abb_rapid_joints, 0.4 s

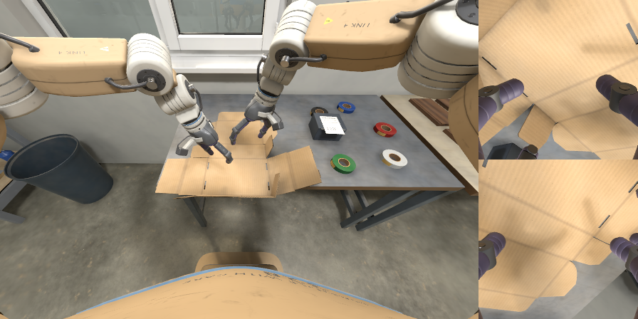R joints 114 -2 -117 64 -56 34 46, 486 -29 160, 3 26 -97, -49 85 21, 93, tips 0 -55 146, 0 54 146. L joints 105 15 -103 91 -62 13 42, 434 65 126, 6 -30 -95, 60 77 -21, 62, tips 0 41 143, 0 -38 143. Torso joints 433. Base. Head 0 52. Camera 104 0 535, 61 0 -79, 0 -100 0
T_ROB_R: MoveAbsJ [113.6,-1.7,-117.2,64.1,-56.4,34.1,45.9], vmax, fine, tool0;
T_ROB_R: g_MoveTo 92.6;
T_ROB_R: Set_thumb [0.0,-54.8,146.0];
T_ROB_R: Set_index [0.0,54.3,146.5];
T_ROB_L: MoveAbsJ [105.3,15.5,-103.1,90.6,-62.1,13.0,42.3], vmax, fine, tool0;
T_ROB_L: g_MoveTo 62.1;
T_ROB_L: Set_thumb [0.0,41.0,143.2];
T_ROB_L: Set_index [0.0,-37.7,142.8];
Set_torso [433.2];
Set_base [0.0,0.0,0.0];
Set_head [-0.1,52.0];

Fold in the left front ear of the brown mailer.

T_ROB_R: MoveAbsJ [102.3,-13.0,-128.6,53.3,-50.7,27.3,26.6], vmax, fine, tool0;
T_ROB_R: g_MoveTo 93.1;
T_ROB_R: Set_thumb [0.0,-54.7,145.9];
T_ROB_R: Set_index [0.0,54.5,146.5];
T_ROB_L: MoveAbsJ [102.0,39.2,-96.9,125.0,-58.0,5.2,65.3], vmax, fine, tool0;
T_ROB_L: g_MoveTo 65.9;
T_ROB_L: Set_thumb [0.0,42.0,142.6];
T_ROB_L: Set_index [0.0,-41.2,143.2];
Set_torso [436.5];
Set_base [0.0,0.1,0.0];
Set_head [-0.1,51.8];
